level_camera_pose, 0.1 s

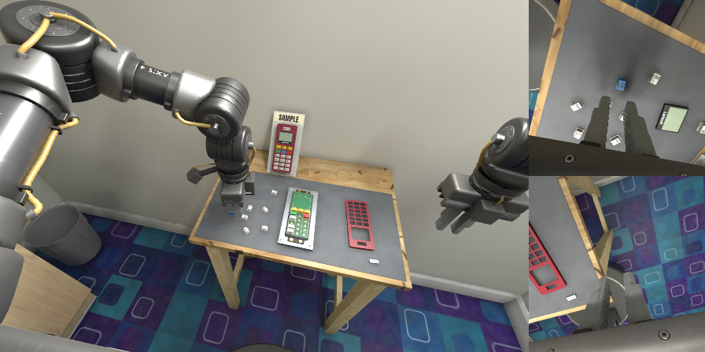R 379 430 259, 0 100 0, 96 0 -29, 18. L -66 504 360, 0 100 0, 4 0 100, 18. Base. Camera 541, 0 73 68, 100 0 0
R595607315500600500596500471018 L483626340500600500504500600018 B500500500

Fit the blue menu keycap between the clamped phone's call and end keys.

L479628340500600500502500600018
